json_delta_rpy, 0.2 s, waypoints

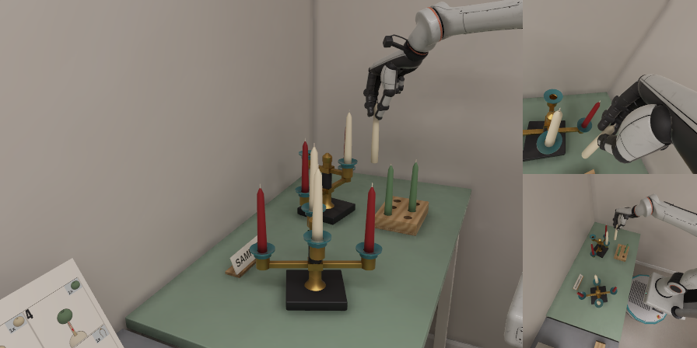R 624 -191 316, 14 8 -99, 80 -59 7, 5, tips 22 51 176, 34 76 177, 9 79 178, -15 61 80, -31 59 73. Base. Camera 111 1088 627, 55 -76 -34, -82 -58 -3

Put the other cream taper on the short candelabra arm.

{"arm": {"position": {"x": 48.5, "y": 15.2, "z": 22.3}, "rotation": {"roll": -0.9, "pitch": -0.5, "yaw": -3.7}, "grip": 0.00, "thumb": {"thumb_x": 0.0, "thumb_y": 12.3, "thumb_z": -3.9}, "index": {"index_x": -1.2, "index_y": -4.0, "index_z": -1.4}, "middle": {"middle_x": -0.6, "middle_y": -8.1, "middle_z": -4.0}, "ring": {"ring_x": -0.2, "ring_y": -0.1, "ring_z": -0.5}, "little": {"little_x": 0.7, "little_y": -0.2, "little_z": 0.4}}, "base": {"forward": -0.1, "left": -0.1, "turn_left": 0.0}}
